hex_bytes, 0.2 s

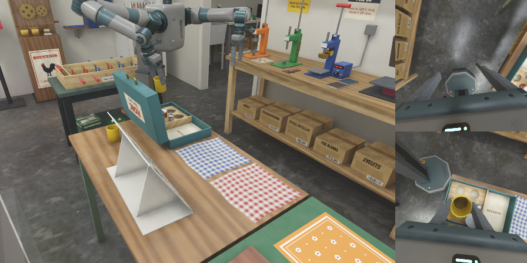R -203 487 1456, 23 95 22, 67 1 -74, 59. L 251 434 1699, 0 100 0, -43 0 -90, 128. Base. Camera 1526, 1 48 88, 100 -2 0

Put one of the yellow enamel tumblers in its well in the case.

8CD7E3A417F37417D29DF800800800800800800000800800800
